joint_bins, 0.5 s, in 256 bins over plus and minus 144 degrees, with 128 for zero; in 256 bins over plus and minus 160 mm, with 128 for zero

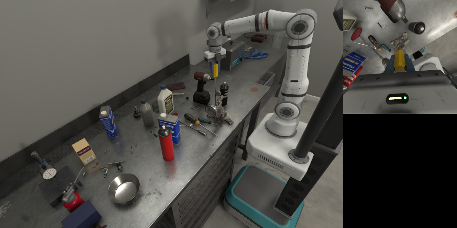R joints -9 3 101 -1 79 -141, 470 62 314, -6 -2 -100, -49 -87 5, 25. Torso joints 526. Base. Camera -59 950 853, 56 -53 -64, -74 -67 -10

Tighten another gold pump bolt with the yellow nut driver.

128 128 129 128 128 128 35 128 128 128 128
